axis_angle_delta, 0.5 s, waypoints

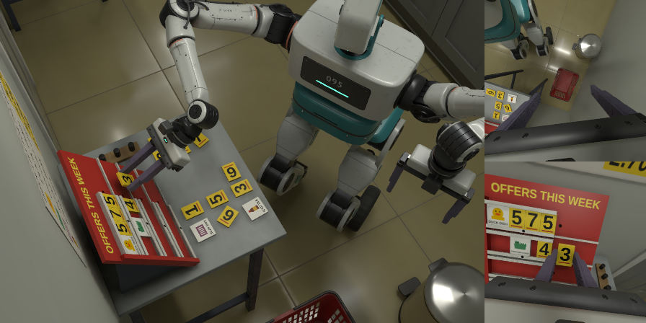R 663 -294 190, 72 -39 -57, -47 -88 1, 39. L 376 339 311, 0 0 -100, 0 100 0, 128. Camera 1073 293 1464, -42 -26 -87, -56 83 2

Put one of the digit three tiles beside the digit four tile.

right position: 1.2 -0.8 -1.1; rotation: 0.64 0.69 -0.34 0.2; gripper: 0.0
left position: 0.0 0.0 0.0
